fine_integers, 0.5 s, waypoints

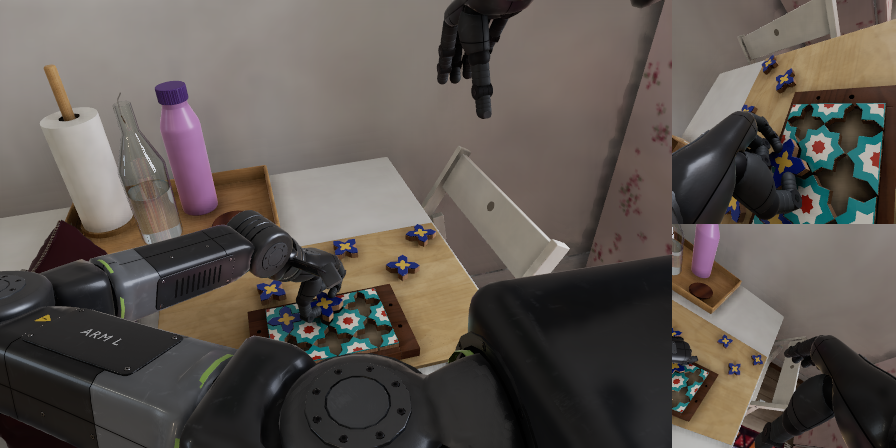R 437 22 409, 0 0 -100, 100 0 0, 96, tips 15 -12 123, 21 106 124, 4 106 125, -13 107 122, -28 104 102. L 489 209 44, 0 0 -100, -74 68 0, 17, tips 18 -24 107, 17 -68 108, 6 -45 63, -10 -43 57, -22 -42 52. Base. Camera -105 247 621, 82 -9 -57, -15 -99 -6
43670,2193,40887,22207,22203,-45,9600,1494,-1205,12306,2111,10564,12424,395,10632,12533,-1254,10668,12163,-2814,10435,10223,48875,20934,4367,12617,-28736,36,1712,1776,-2450,10656,1702,-6820,10798,609,-4503,6319,-983,-4276,5683,-2212,-4169,5164,0,0,0

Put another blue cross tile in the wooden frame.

43691,2203,40874,22204,22199,-44,9600,1492,-1200,12307,2113,10562,12425,393,10631,12533,-1256,10666,12164,-2816,10434,10224,48852,21005,3425,12186,-28957,194,197,1762,-2809,10480,1745,-6305,10609,608,-4467,6361,-990,-4291,5671,-2175,-4154,5206,-2,-1,0
